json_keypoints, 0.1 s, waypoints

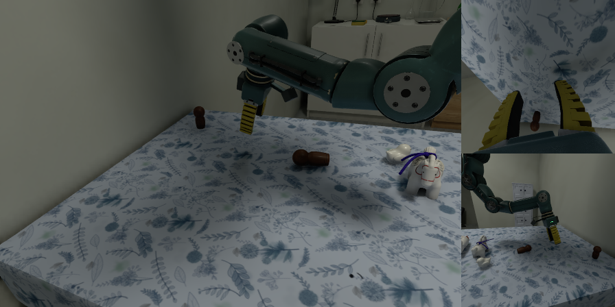R -232 -374 80, -27 -25 -93, 96 -6 -27, 61. Base. Camera 441 -131 378, -80 -37 -48, -39 92 -7
{"arm": {"points": [-199.5, -344.0, 190.9, -271.1, -371.9, 90.4, -193.6, -376.8, 68.8]}, "base": [0.0, 0.0, 0.000]}

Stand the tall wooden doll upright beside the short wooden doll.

{"arm": {"points": [-179.6, -332.1, 197.9, -244.0, -319.5, 89.8, -166.0, -312.3, 73.7]}, "base": [0.5, 0.2, 0.000]}
